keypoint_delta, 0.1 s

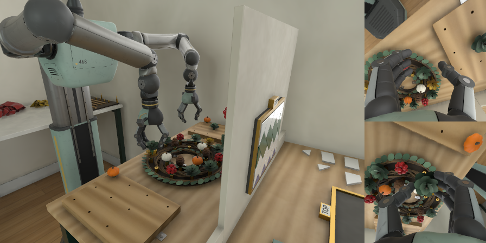R -115 349 705, 0 100 -1, -98 0 20, 48, tips 0 -31 144, 23 26 146, 0 35 147, -23 26 146. L 41 365 1051, 0 100 -1, 95 1 31, 58, tips 0 37 145, 23 -36 146, 0 -38 147, -23 -36 146. Base. Camera 470, 0 34 94, 100 0 0

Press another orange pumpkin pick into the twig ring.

R511508513486499504515500498t500528490i500487497m500475494r500487497 L529500545497499501505500505t500501500i500499500m500502500r500499500 B500500500
